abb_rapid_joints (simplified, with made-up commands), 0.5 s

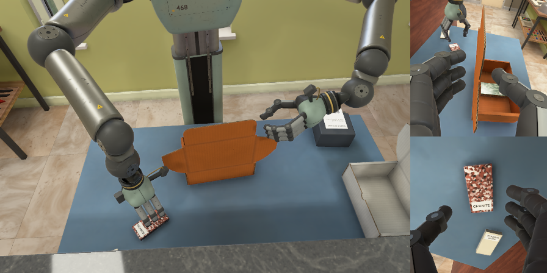R joints 89 30 -110 68 -70 7 100, 630 -252 106, 1 1 -100, 87 48 1, 71, tips 0 -45 145, 23 43 147, 0 44 147, -23 44 147. L joints 73 62 -87 98 -29 47 146, 534 127 284, -3 -95 -31, -100 1 7, 34, tips 0 27 145, 23 -25 147, 0 -25 146, -23 -25 147. Torso joints 807. Base. Camera 1023 -93 858, -64 5 -77, 15 99 -6
T_ROB_R: MoveAbsJ [89.2,29.9,-110.0,67.9,-69.9,7.0,100.4], v10, fine, tool0;
T_ROB_R: g_MoveTo 71.3;
T_ROB_R: Set_thumb [0.0,-45.5,144.8];
T_ROB_R: Set_index [23.0,43.5,146.6];
T_ROB_R: Set_middle [0.0,43.6,146.8];
T_ROB_R: Set_ring [-23.0,43.7,146.7];
T_ROB_L: MoveAbsJ [72.9,62.0,-87.1,97.9,-29.0,47.0,146.2], v10, fine, tool0;
T_ROB_L: g_MoveTo 34.5;
T_ROB_L: Set_thumb [0.0,27.0,144.7];
T_ROB_L: Set_index [23.0,-25.1,146.9];
T_ROB_L: Set_middle [0.0,-25.2,146.3];
T_ROB_L: Set_ring [-23.0,-25.1,146.6];
Set_torso [806.8];
Set_base [0.0,0.0,0.0];

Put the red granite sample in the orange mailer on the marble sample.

T_ROB_R: MoveAbsJ [83.0,27.6,-111.2,60.8,-63.6,6.3,95.6], v150, fine, tool0;
T_ROB_R: g_MoveTo 71.6;
T_ROB_R: Set_thumb [0.0,-45.9,144.8];
T_ROB_R: Set_middle [0.0,43.9,146.8];
T_ROB_R: Set_ring [-23.0,44.0,146.7];
T_ROB_L: g_MoveTo 34.2;
T_ROB_L: Set_thumb [0.0,26.9,144.8];
T_ROB_L: Set_index [23.0,-25.0,147.2];
T_ROB_L: Set_middle [0.0,-25.3,146.2];
T_ROB_L: Set_ring [-23.0,-25.2,146.6];
Set_base [0.0,0.1,0.0];
